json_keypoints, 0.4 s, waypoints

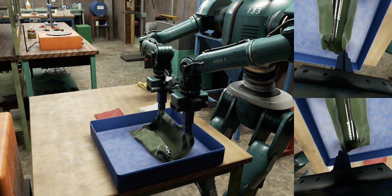R 408 -56 107, -1 -1 -100, 100 -5 -1, 2. L 418 129 107, 1 1 -100, -100 8 -1, 2. Base. Camera 891 757 518, -43 -83 -37, -89 45 2
{"right": {"points": [409.6, -54.8, 227.2, 397.3, -55.0, 107.4, 419.1, -56.2, 107.1]}, "left": {"points": [417.4, 128.6, 226.8, 407.0, 130.3, 106.7, 429.3, 128.5, 106.9]}, "base": [0.0, 0.0, 0.000]}

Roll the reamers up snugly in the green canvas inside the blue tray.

{"right": {"points": [443.0, -54.6, 245.2, 430.7, -54.5, 125.3, 453.7, -55.8, 125.2]}, "left": {"points": [450.7, 125.2, 245.6, 440.2, 125.7, 125.5, 463.2, 123.8, 125.7]}, "base": [-0.3, -0.9, 0.001]}
